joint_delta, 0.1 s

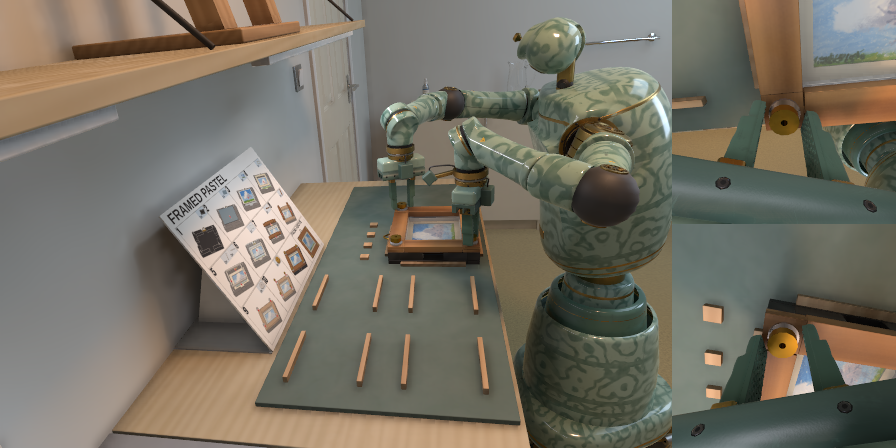R joints 115 -13 -92 58 -115 109 102, 530 126 71, 1 2 -100, -92 -40 -2, 33. L joints 124 81 -95 137 143 -119 -102, 371 323 70, -2 0 -100, -32 -95 1, 33. Torso joints 192. Base. Camera 433 1290 531, 21 -89 -40, -98 -19 -10

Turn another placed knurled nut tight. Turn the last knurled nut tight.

R513499482500527486214500 L515502488503501500786501 T499 B500500500
